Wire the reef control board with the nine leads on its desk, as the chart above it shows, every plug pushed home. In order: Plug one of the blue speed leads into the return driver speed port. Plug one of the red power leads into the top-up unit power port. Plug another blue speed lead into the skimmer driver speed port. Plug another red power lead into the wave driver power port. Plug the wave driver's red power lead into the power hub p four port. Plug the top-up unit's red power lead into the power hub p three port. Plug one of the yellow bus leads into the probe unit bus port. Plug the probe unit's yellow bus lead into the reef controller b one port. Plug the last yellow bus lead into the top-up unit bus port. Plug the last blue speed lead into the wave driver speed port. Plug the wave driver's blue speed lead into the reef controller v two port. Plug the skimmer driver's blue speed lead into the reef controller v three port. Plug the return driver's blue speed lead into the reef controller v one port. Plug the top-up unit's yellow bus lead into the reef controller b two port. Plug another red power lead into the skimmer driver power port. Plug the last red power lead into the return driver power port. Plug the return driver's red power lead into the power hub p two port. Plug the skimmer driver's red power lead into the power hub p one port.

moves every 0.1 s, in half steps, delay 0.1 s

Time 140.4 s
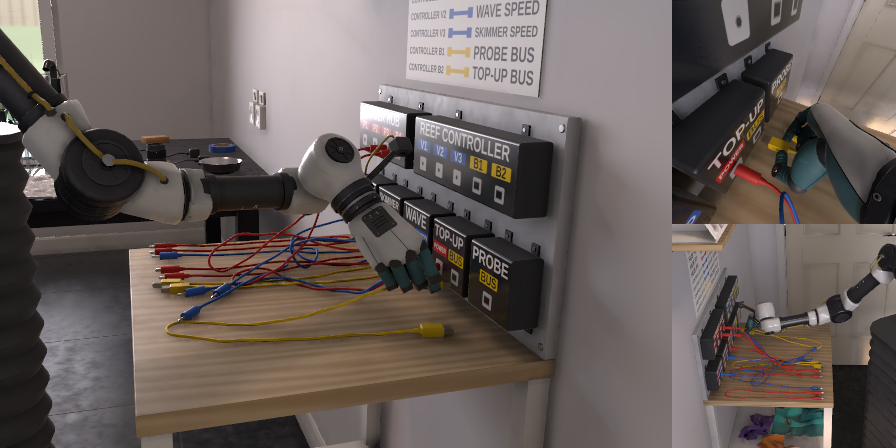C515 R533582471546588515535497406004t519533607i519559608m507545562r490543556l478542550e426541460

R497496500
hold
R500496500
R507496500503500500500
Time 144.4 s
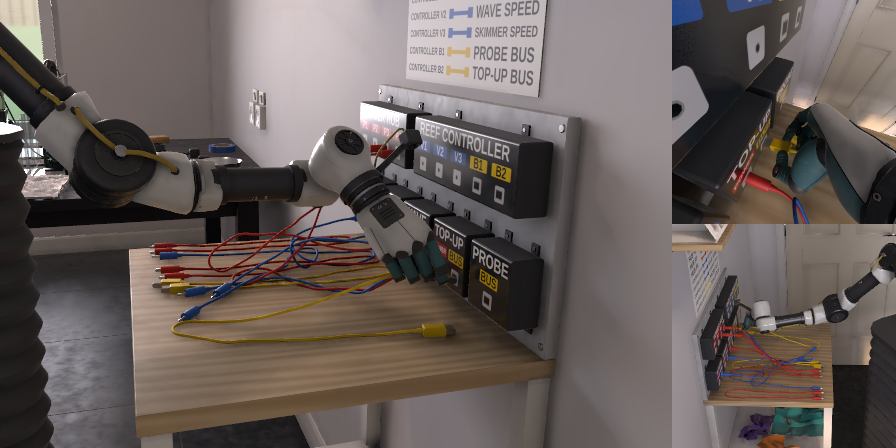C515 R536580472547587512530497405004t517533606i518559609m507545563r490543555l478542551e429539465

R482502493
R485502489t502516491i503483489
R489500491t501512494i502487493m500501499l500500499
Rt501509495i501489494
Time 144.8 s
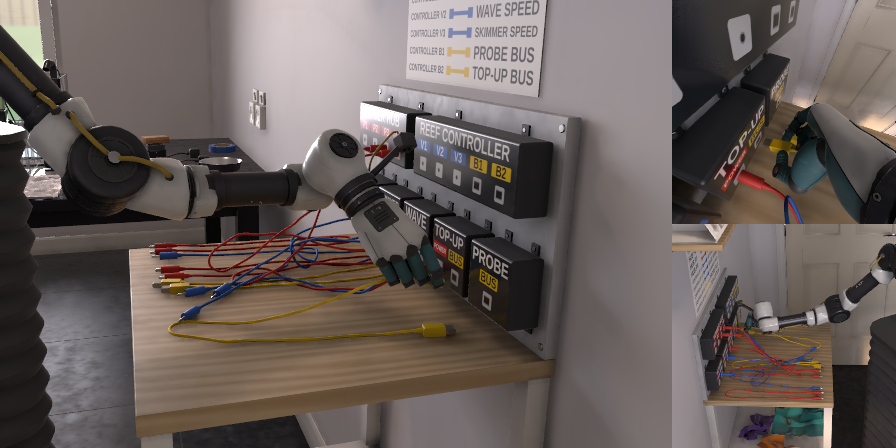C515 R534581471547587512531497405004t517533607i519559609m507545563r490543555l478542551e427540462

hold
Rl501500500
hold
R501494504503502500500
R504492509504502502500
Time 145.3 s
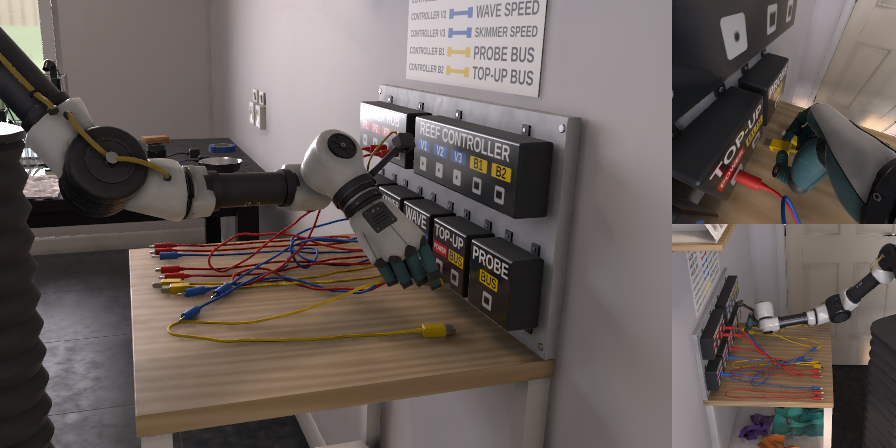C515 R534581471547587512531497405005t518533607i518559609m507546562r490543555l478542550e427541462

R508492511504502502500
R511494509
R509494506
R505490506
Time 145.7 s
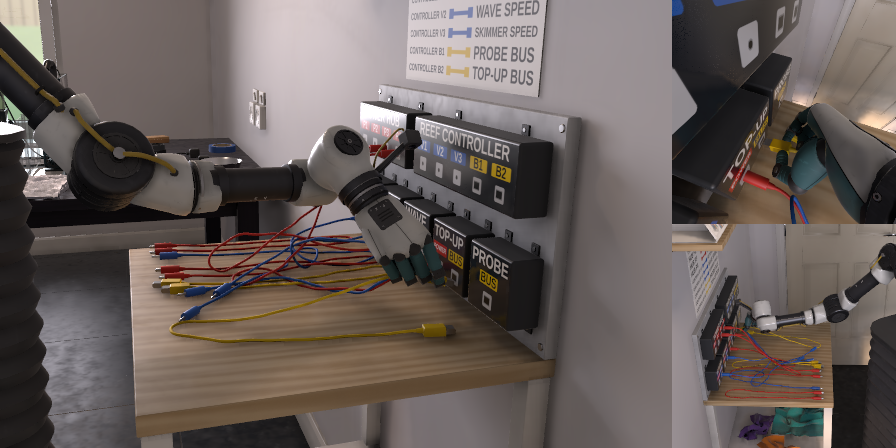C515 R536580472546588514529499404005t518533607i518559609m507546562r490543555l478542550e429539465

R505490506t502510495i503487493m500499501
R505496504t502512494i503486492
R507498502t502514492i503484490
Rt502516491i501482489
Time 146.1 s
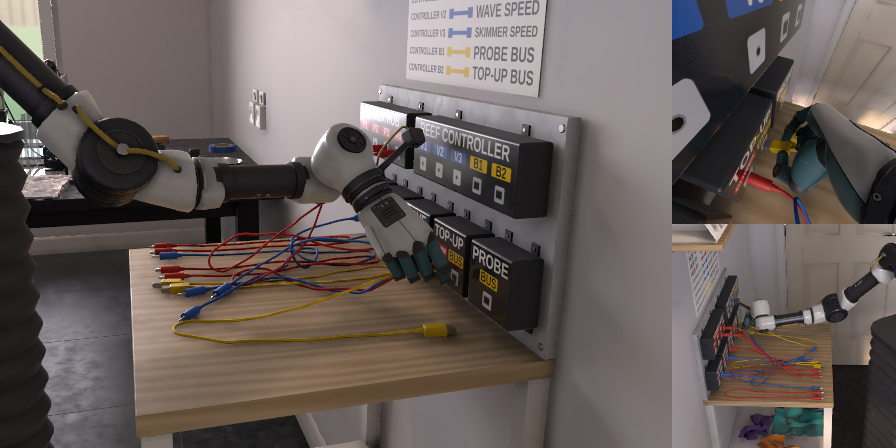C515 R537580472546588513529499404004t517533606i521559609m507545563r490543555l478542550e430538466

Rt503518490i502481487
Rt504520489i503479486
hold
Rt504520488
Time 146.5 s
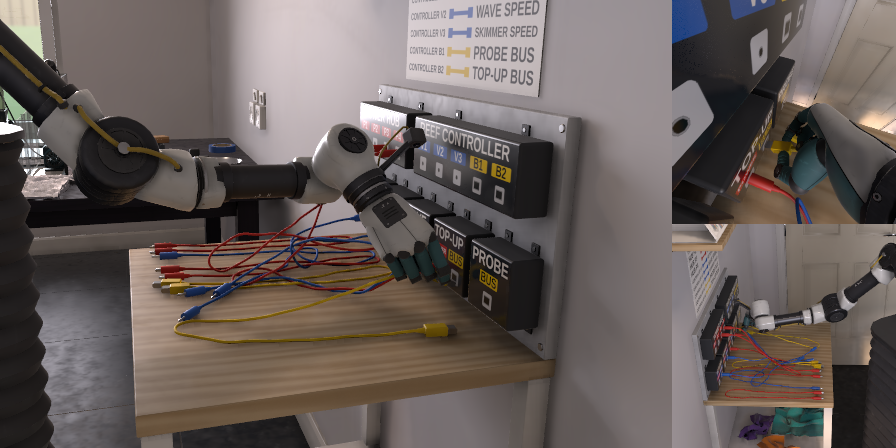C515 R537580473546588513529499404004t516533606i518559609m507545563r490544555l478542550e430538466

R500498503
R491498501
R483498497
R481500494t504519489
